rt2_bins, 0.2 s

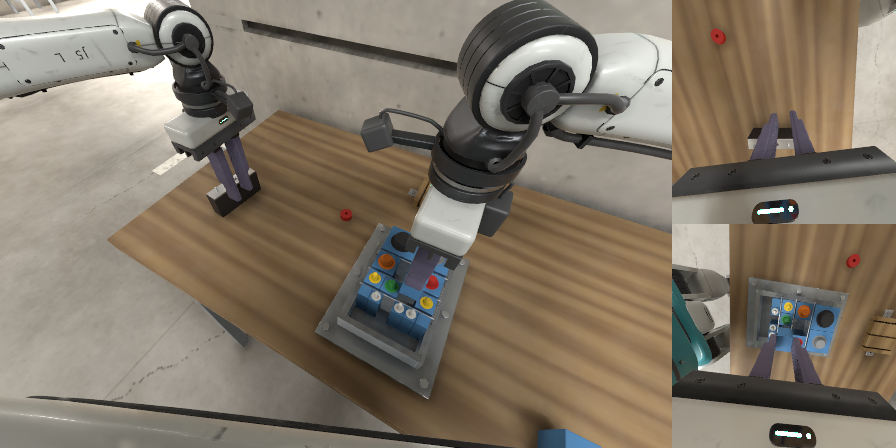R 340 -90 152, 0 0 -100, 92 -40 0, 28. L 509 230 112, 0 0 -100, -92 40 0, 22. Base. Head 5 52. Camera 145 7 484, 62 6 -78, 10 -100 0

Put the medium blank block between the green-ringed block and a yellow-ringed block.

0 129 128 127 128 128 128 218 128 128 128 128 128 128 211 128 128 128 128 128
